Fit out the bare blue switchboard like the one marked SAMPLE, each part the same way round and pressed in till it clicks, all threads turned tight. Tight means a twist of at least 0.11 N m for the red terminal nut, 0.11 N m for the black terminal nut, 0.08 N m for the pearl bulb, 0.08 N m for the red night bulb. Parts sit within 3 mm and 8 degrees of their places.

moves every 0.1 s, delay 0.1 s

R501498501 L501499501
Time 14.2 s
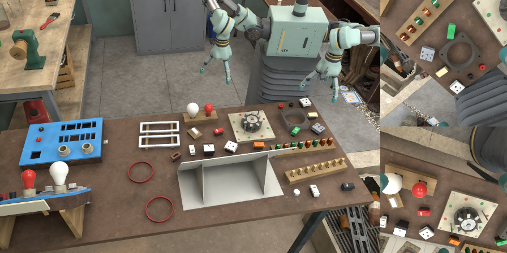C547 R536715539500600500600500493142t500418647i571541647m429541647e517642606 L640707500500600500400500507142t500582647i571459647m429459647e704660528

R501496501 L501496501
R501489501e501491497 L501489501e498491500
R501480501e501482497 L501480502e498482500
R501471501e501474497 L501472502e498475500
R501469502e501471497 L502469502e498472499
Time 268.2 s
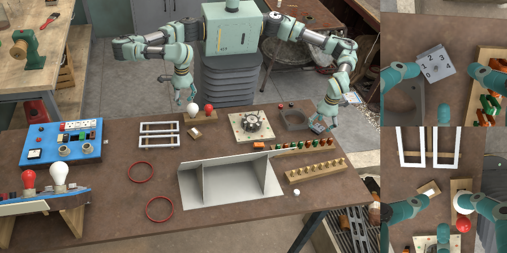C547 R493726504500600501541499591041t500471647i525514646m475514646e430680533 L656760497500600500567500425068t500542647i536479647m464479647e685699562

L506504514500505499500
L506509515500505499500
L505512510
L502514505
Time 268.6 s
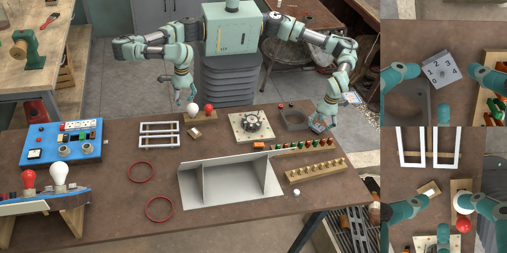C547 R493726504500600501541499591041t500471647i525514646m475514646e430680533 L658762500501600500563500422066t500541647i536479647m464479647e686700565

L501515502
L500513501
L499509501
L499505501
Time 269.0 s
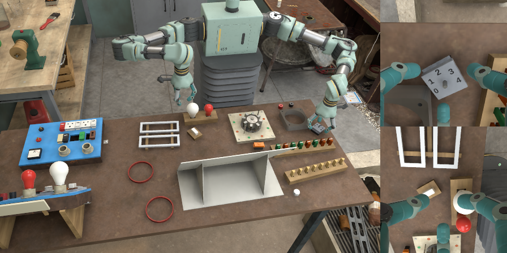C547 R493726503500600501541499591041t500471647i525514646m475514646e430680533 L658767500501600500563500422066t500541647i536479647m464479647e686702565

hold
L500500501
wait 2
Lt500495500i496503500m504503500
hold
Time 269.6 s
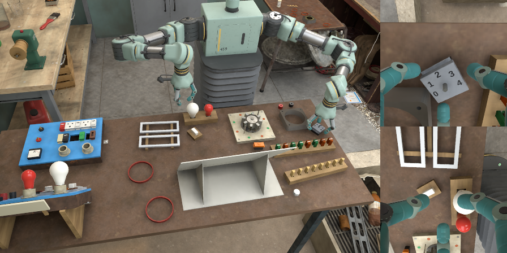C547 R493726504500600501541499591041t500471647i525514646m475514646e430680533 L658768500501600500563500422066t500541647i536479647m464479647e686702565

Lt500494500i496502500m504503500
Lt500494500i495502500m505502500
Lt500494500i495502500m505502500
Lt500494500i496503500m505502500
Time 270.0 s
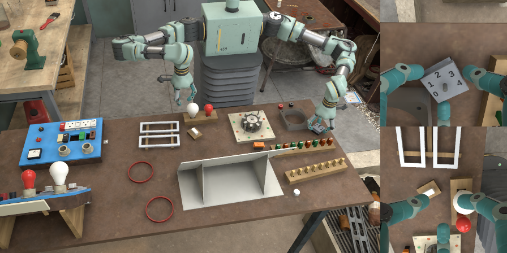C547 R493726504500600501541499591041t500471647i525514646m475514646e430680533 L658768500501600500563500422053t500534647i530482647m470482647e686702565

Lt500499500i499501500m501501500
Lt500495498i494504498m506504498
Lt500491497i488506496m511507496
Lt500488495i485508494m515509494
